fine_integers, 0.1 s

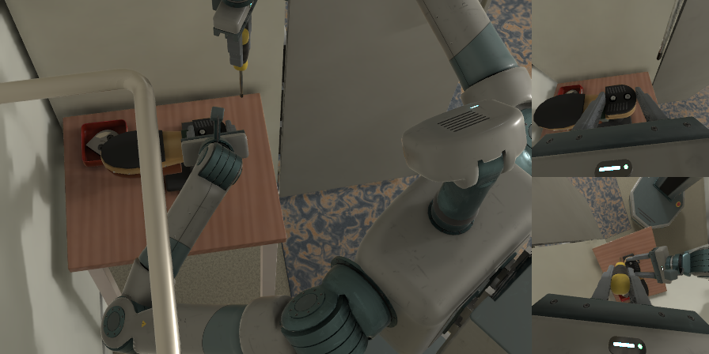R 585 -52 418, 1 -1 -100, -45 89 -1, 31. L 604 26 196, 62 -40 -68, -55 -84 0, 70. Base. Camera -95 530 1586, 34 -33 -88, -68 -73 1
58520,-5211,41760,-7330,30507,-129,3105,60357,2637,19590,25722,-7687,11313,7011,0,0,0

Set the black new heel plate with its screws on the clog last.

58515,-5196,41804,-7329,30507,-135,0,60370,2562,19282,25663,-7777,11239,6028,-1,-6,-2
